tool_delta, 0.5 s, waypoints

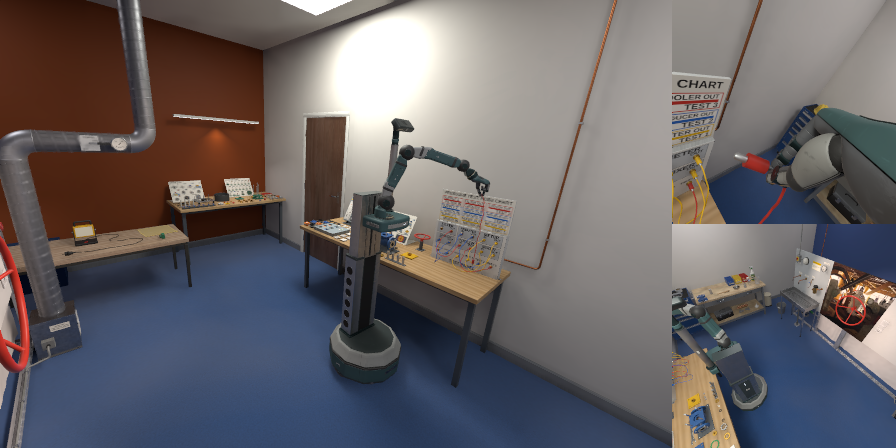R 962 278 1786, 25 95 16, 91 -18 -38, 0, tips 15 35 126, 18 50 125, 6 45 63. Base. Camera 1711, 2 28 96, 100 -5 0

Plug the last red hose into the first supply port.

R488485585506491488500t501515496i501489496m500500500 B500500500
